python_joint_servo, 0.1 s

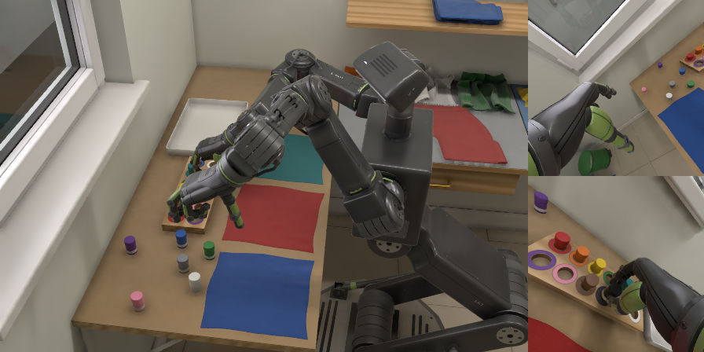R joints 99 28 -100 106 -129 72 -97, 540 -43 69, 15 1 -99, 99 8 15, 22, tips 15 29 124, 24 65 125, 6 66 125, -10 42 56, -22 42 51. L joints 146 -5 86 82 -109 -98 -79, 349 476 392, 0 0 -100, -100 0 0, 96, tips 15 12 123, 23 -106 124, 6 -106 125, -10 -40 66, -22 -39 60. Torso joints 222. Base. Camera 52 1250 1141, 19 -76 -62, -97 -23 -1
right.servo_j([1.730, 0.483, -1.740, 1.857, -2.258, 1.265, -1.688])
right.gripper.move(0.022)
right.move_thumb(0.015, 0.029, 0.124)
right.move_index(0.024, 0.065, 0.125)
right.move_middle(0.006, 0.066, 0.125)
right.move_ring(-0.010, 0.042, 0.056)
right.move_little(-0.022, 0.042, 0.051)
left.servo_j([2.557, -0.092, 1.498, 1.437, -1.896, -1.714, -1.380])
left.gripper.move(0.096)
left.move_thumb(0.015, 0.012, 0.123)
left.move_index(0.023, -0.106, 0.124)
left.move_middle(0.006, -0.106, 0.125)
left.move_ring(-0.010, -0.040, 0.066)
left.move_little(-0.022, -0.039, 0.060)
torso.move(0.222)
base.move(0.000, 0.000, 0.000)

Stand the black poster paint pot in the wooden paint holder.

right.servo_j([1.721, 0.482, -1.746, 1.857, -2.270, 1.261, -1.681])
right.gripper.move(0.007)
right.move_thumb(0.016, 0.043, 0.120)
right.move_index(0.023, 0.059, 0.123)
right.move_middle(0.006, 0.058, 0.122)
right.move_ring(-0.011, 0.042, 0.056)
right.move_little(-0.021, 0.041, 0.051)
left.move_little(-0.021, -0.039, 0.060)
